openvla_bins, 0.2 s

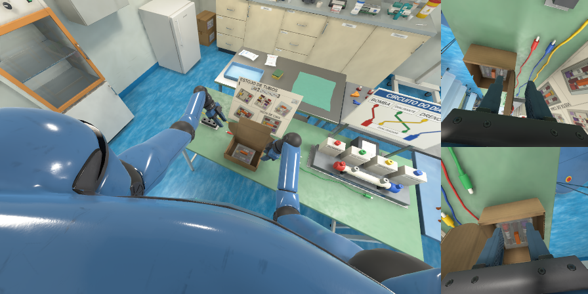R 254 48 844, -26 34 91, -46 78 -42, 40. L 13 -152 917, 54 61 57, 44 -79 43, 40. Base. Camera 1714, 0 -48 -88

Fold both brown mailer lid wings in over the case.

163 126 117 138 111 137 109 128 128 128 128 128 128 108 128 128 128
